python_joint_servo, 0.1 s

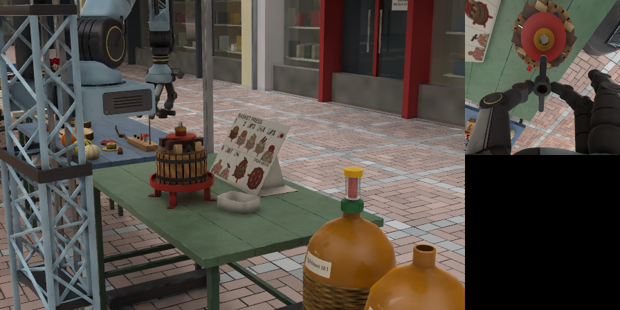R joints -34 44 16 101 -19 38 -139, 532 485 336, 0 0 -100, -94 -34 0, 27, tips 0 -27 175, 30 95 176, 0 23 177, -30 95 176. Torso joints 701. Camera -624 -1579 707, 57 79 -23, 81 -58 -1
arm.servo_j([-0.586, 0.763, 0.288, 1.768, -0.328, 0.655, -2.432])
arm.gripper.move(0.027)
arm.move_thumb(0.000, -0.027, 0.175)
arm.move_index(0.030, 0.095, 0.176)
arm.move_middle(0.000, 0.023, 0.177)
arm.move_ring(-0.030, 0.095, 0.176)
torso.move(0.701)

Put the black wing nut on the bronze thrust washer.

arm.servo_j([-0.475, 0.734, 0.331, 1.823, -0.371, 0.653, -2.588])
arm.gripper.move(0.012)
arm.move_thumb(0.000, -0.004, 0.166)
arm.move_middle(0.000, -0.011, 0.161)
